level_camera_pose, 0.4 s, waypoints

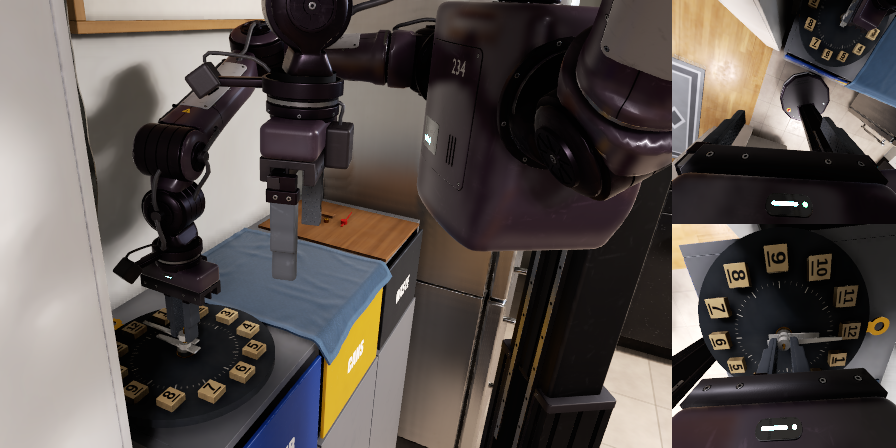R -211 476 646, 0 100 0, -90 0 43, 17. L -25 212 445, 0 100 0, 15 0 99, 110. Base. Camera 553, 2 40 91, 100 -5 0
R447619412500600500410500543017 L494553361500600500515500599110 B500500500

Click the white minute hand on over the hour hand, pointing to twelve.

R447620412500600500410500543009
